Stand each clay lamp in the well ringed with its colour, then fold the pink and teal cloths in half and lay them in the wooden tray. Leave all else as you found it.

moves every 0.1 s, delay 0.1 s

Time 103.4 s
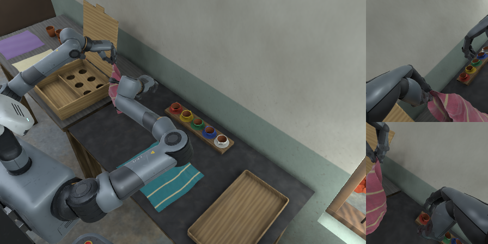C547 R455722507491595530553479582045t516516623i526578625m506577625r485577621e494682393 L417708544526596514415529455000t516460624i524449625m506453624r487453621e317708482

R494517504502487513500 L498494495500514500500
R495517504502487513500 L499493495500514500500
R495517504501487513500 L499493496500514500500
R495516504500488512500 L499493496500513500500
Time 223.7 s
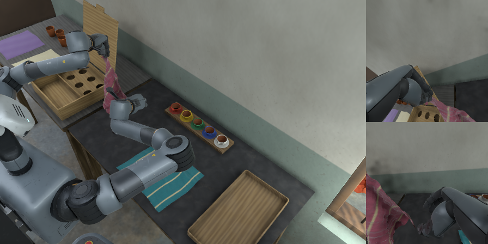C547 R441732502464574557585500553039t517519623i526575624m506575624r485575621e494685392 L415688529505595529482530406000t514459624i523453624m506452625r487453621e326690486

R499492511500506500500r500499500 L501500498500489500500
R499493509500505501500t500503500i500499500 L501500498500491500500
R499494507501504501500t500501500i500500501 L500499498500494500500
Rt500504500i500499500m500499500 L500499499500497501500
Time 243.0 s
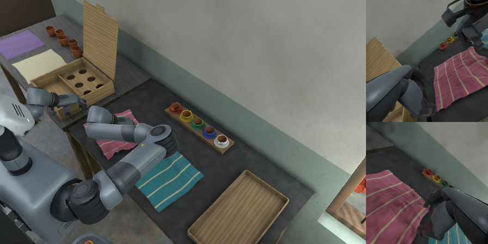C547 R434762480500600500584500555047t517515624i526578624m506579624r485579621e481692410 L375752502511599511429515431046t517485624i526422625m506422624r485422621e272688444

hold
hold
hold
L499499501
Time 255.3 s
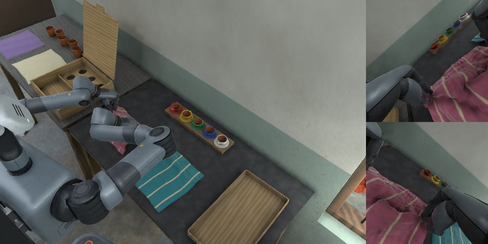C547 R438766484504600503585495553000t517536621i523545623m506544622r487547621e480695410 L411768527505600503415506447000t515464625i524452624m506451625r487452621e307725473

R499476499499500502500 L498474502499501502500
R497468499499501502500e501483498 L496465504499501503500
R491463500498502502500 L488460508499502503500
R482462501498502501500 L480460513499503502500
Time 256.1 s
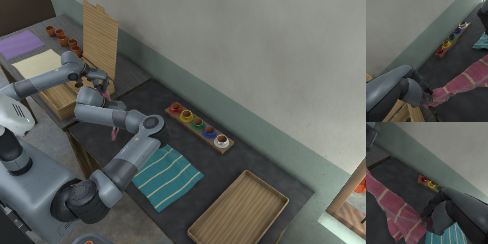C547 R425742485500600500588500548000t517536621i523546623m506544622r487547621e473684415 L399742534500600500412500453000t515464625i524452624m506451625r487452621e303711476

R473487507500503500500e471481511 L479487510500503500500
R484491504500502500500e481484505 L487492506
R493496502e490490502
L499499501
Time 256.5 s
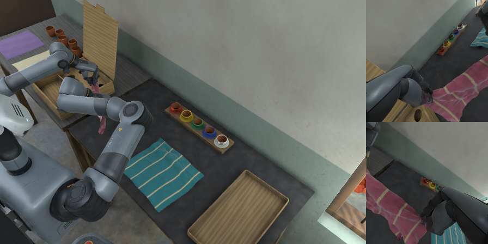C547 R412735489500600500590500543000t517536621i523546623m506544622r487547621e460675421 L388735539500600500410500457000t515464625i524452624m506451625r487452621e299707474

R501500500
hold
L500500499500501500500
hold
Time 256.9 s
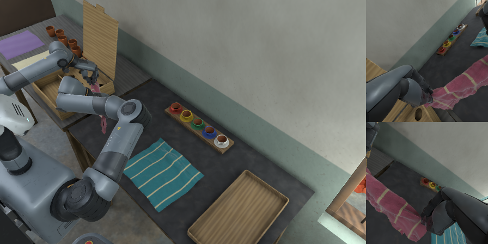C547 R412735489500600500590500543000t517536621i523546623m506544622r487547621e459674421 L388735539500600500410500457000t515464625i524452624m506451625r487452621e299707474

hold
R500500500500501500500 B500500498
B501500493
B502500484
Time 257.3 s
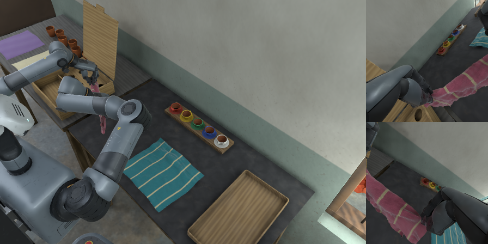C547 R412735489500600500590500543000t517536621i523546623m506544622r487547621e459675421 L388735539500600500409500458000t515464625i524452624m506451625r487452621e299707474

B503500474
R502500500 L502500500 B504500465
L503500500 B505500458
R502500499 B506500452
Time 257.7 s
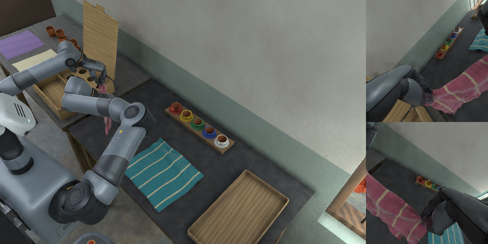C547 R421735487500600500593500536000t517536621i523546623m506544622r487547621e463675416 L401735539500600500407500464000t515464625i524452624m506451625r487452621e308707480

B507500446
L501499499 B507500440
B508499434
R501499499 B508499429
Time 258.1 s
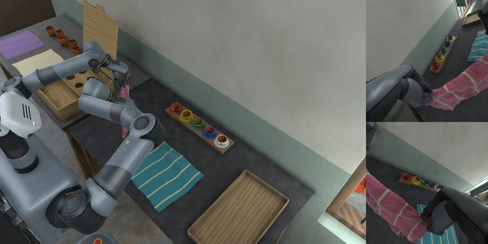C547 R442735480500600500598500521000t517536621i523546623m506544622r487547621e472675403 L430735534500600500402500480000t514464625i524452624m506451625r487452621e329707492

B509499425
B509499423
B510499420
B510499419
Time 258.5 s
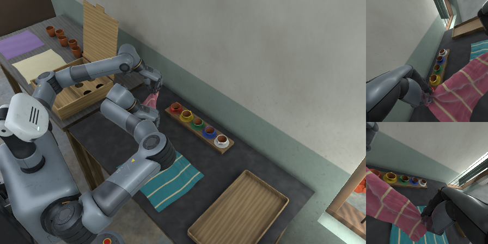C547 R468735465500600500600500498000t517536621i523546623m506543622r487547621e481674383 L469735520500600500400500502000t514463625i524452624m506451625r487452621e361707502

B510499417
R500500499 L501500499 B510499418
B510499419
B509499421
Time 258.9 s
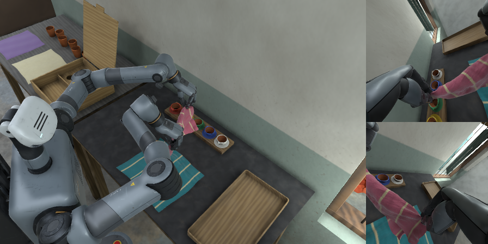C547 R492735442500600500596500474000t517537621i523546623m506543622r487547621e484675359 L507735495500600500404500527000t514463625i524452624m506450626r487452621e398707504

Ri498478487 L499499500 B509499424
Li498524487 B509499428
B508499433
B507499438
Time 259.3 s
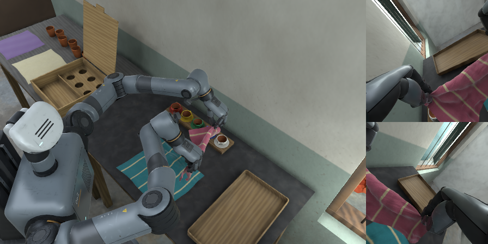C547 R509735415500600500588500452000t517537621i523547624m506543622r487547621e482675337 L536735464500600500413500549000t514463625i524452624m506450626r487452621e432707498

B507499444
B506499451
R499500501 L499499501 B505499459
B504499466
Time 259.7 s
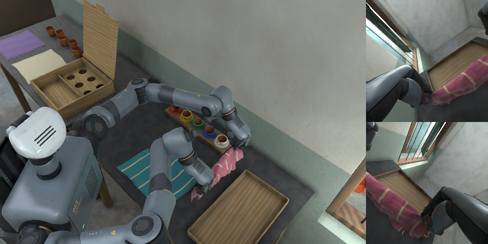C547 R518735393500600500578500437000t517537621i523547624m506543622r487547621e477675321 L553735436500600500423500563000t513463625i523453624m506450626r487452621e456707488

B503500473
R500499501 L499500501 B502500480
L499500501m500515491 B502500489
R499499501 L499500502
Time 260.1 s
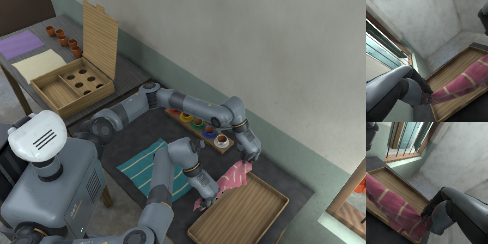C547 R520735382500600500572500431000t517537621i523547624m506543622r487547621e473675314 L559735422500600500428500570000t513463625i523453624m506450626r487452621e467707482

hold
R499500501
hold
hold
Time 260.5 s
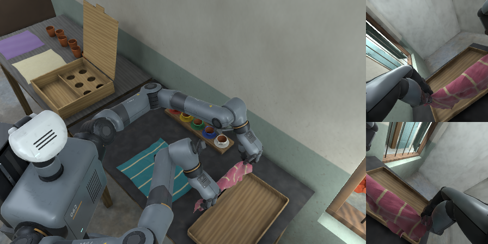C547 R520735382500600500572500430000t517537621i523547624m506543622r487547621e473675313 L559735421500600500429500570000t513463625i523453624m506450626r487452621e467707482

hold
hold
hold
hold
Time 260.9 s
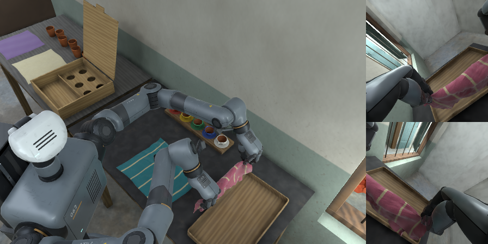C547 R520735382500600500572500430000t517537621i523547624m506543622r487547621e473675313 L559735421500600500429500570000t513463625i523453624m506450626r487452621e467707482

hold
hold
hold
hold
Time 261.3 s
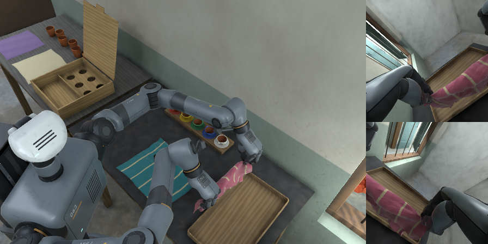C547 R520735382500600500572500430000t517537621i523547624m506543622r487547621e473675313 L559735421500600500429500570000t513463625i523453624m506450626r487452621e467707482

R501500500 L500497499
R502501499501500499500 L500494497500501500500
R504503498502500498500 L500489494500502500500
R506503497503500497500t504530485i498478488m500492495r500501500 L500485491500502500500
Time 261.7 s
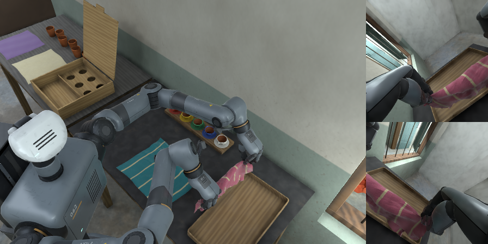C547 R521736381501600501572500430000t517537621i523547624m506543622r487547621e473675313 L559734420500600500429500571000t513463625i523453624m506450626r487452621e468707481

R507503497503500497500t503521491i499489494m500502499r499507501 L500483490500503500500
R507504497503501497500t500498500i501513502m500517502r499517501 L500483490500503500500
R507505497503501497500t500482502i502525501m500528503r498525500 L501483491500503500500
R507504497503500497500t500478503i502524501m500523502r498518500 L501483491500503500500
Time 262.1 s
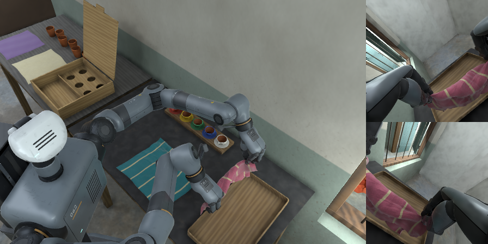C547 R524737380505600505571500430000t517538621i524553625m506554623r486559622e474676310 L559726416500600500432500574000t513463625i523453624m506450626r487452621e471705479

R506503496504500497500i502519499m500516500r499509499 L500482490500503500500
R505501495504500497500t500493501i501509500m500508500r499506499 L500482489500505499500
R502496491504498496500t500499500i500503500m500504500 L499481490499508499500
R498491488504497496500 L499479491498511499500
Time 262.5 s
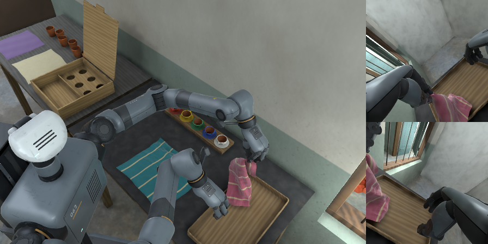C547 R527738378510599511572500430042t517517624i526576625m506575625r485574621e473677307 L560719412500600500438500578000t513463624i523453624m506450626r487452621e475704476

R494486484504496496500 L498477491497515498500
R491482481505495496500 L497477490497518498500
R490481480505495496500e486490466 L497477491497518498500
R490481480505495496500 L498477491496518499500
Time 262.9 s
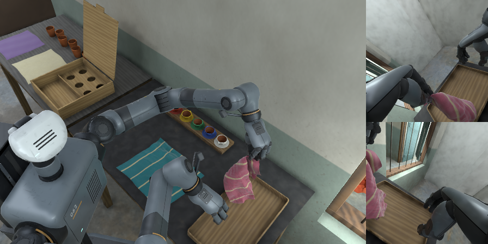C547 R525732371516597518576500435042t517518624i526576625m506576625r485576621e470675295 L559709408502600495458505591000t513463624i523453624m506449626r487452621e479702471

R491481480505495497500 L498478491496518499500
R491481480505495497500 L498478491496518499500
R492482481505495497500 L498478491497517499500
R492484483505496497500 L498480492497516500500
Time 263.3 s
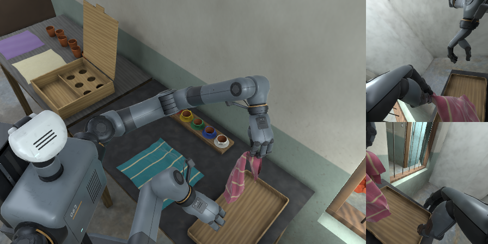C547 R521723363520594527581500441042t517518624i526576625m506576625r485576621e462672280 L558699404502599488484512598000t512463624i523453624m506449626r487452621e485699464

R494488487504497498500 L499485494498512500500
R496492492502498499500 L500490496498507500500
R498496497501499499500 L500495499499504500500
R500499500
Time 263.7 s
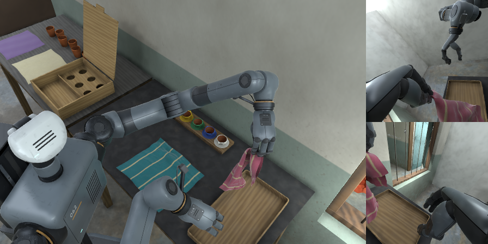C547 R518718358521592532583500445042t517518624i526576625m506576625r485576621e455672271 L557693401500599485500515599000t512463624i523454624m506449626r487452621e490695457

Lt511455475
hold
hold
hold
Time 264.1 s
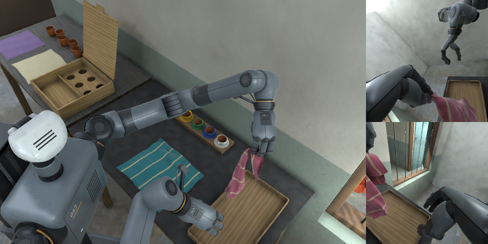C547 R519718358522592533584500445042t517518624i526576625m506576625r485576621e455672270 L557693401500599485501515599000t512463624i523454624m506449626r487452621e490694456

hold
hold
hold
hold
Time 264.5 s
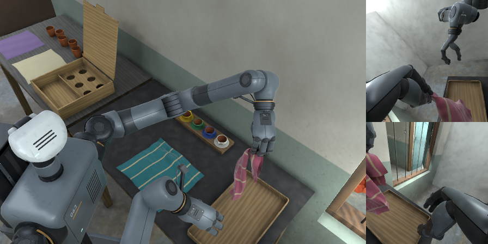C547 R519718358522592533584500445042t517518624i526576625m506576625r485576621e455672270 L557693401500599485501515599000t512463624i523454624m506449626r487452621e490695456

hold
hold
hold
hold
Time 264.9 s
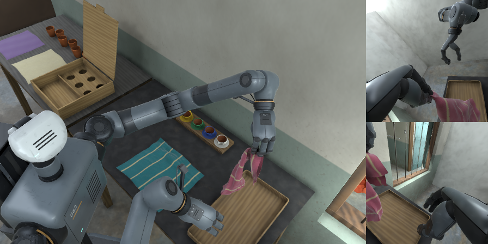C547 R519718358522592533584500445042t517518624i526576625m506576625r485576621e455672270 L557693401500599485501515599000t512463624i523454624m506449626r487452621e490695456

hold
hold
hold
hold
